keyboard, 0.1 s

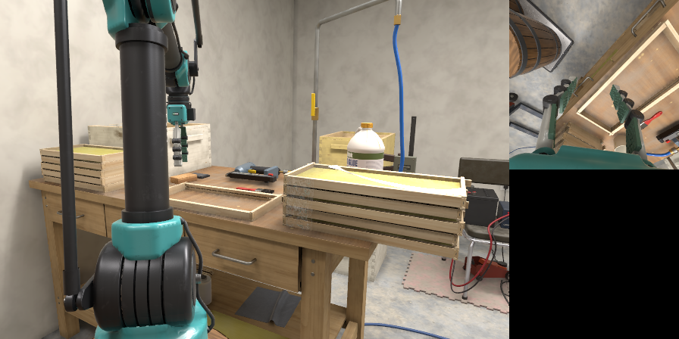R -226 164 1023, 0 100 0, 1 0 100, 68. Camera 356, 0 19 98, 100 1 0

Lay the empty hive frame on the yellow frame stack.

> d5 f14 w17 e4 x6
